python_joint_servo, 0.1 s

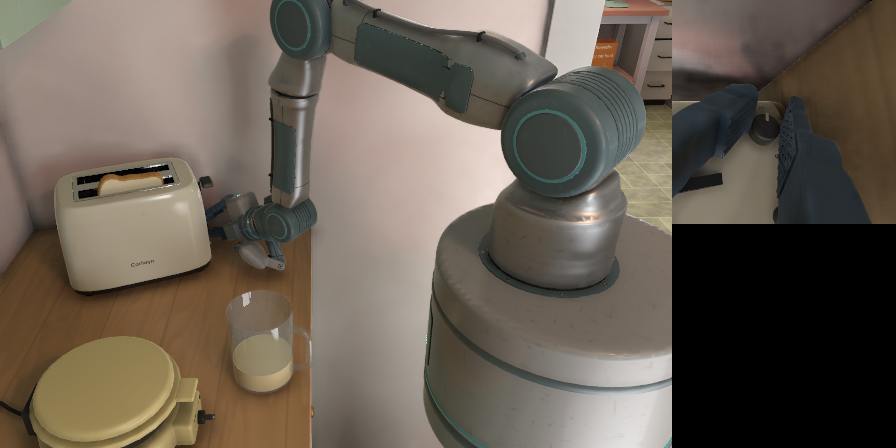R joints 20 75 99 -5 -58 -86, 709 -229 28, 86 -23 -45, -42 18 -89, 21. Torso joints 423. Camera 37 704 740, 33 -78 -53, -92 -39 0
arm.servo_j([0.342, 1.318, 1.720, -0.079, -1.012, -1.504])
arm.gripper.move(0.021)
torso.move(0.423)

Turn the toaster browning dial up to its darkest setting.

arm.servo_j([0.355, 1.268, 1.721, -0.148, -0.851, -1.398])
arm.gripper.move(0.014)
